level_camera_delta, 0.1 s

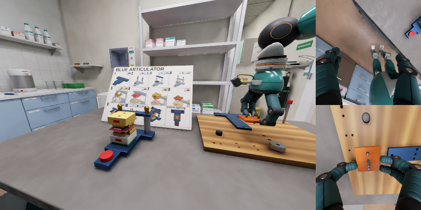R 304 128 305, 0 100 0, 26 0 96, 45, tips 0 -31 131, 12 31 132, -12 31 132. L -326 -25 79, 0 100 0, 91 0 41, 126, tips 0 75 145, 12 -74 147, -12 -74 147. Base. Head -24 14. Camera 207, 0 25 97, 100 0 0

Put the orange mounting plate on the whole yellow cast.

R449491497500500500485t500506498i500496499m500495498 L500500500 B500500500
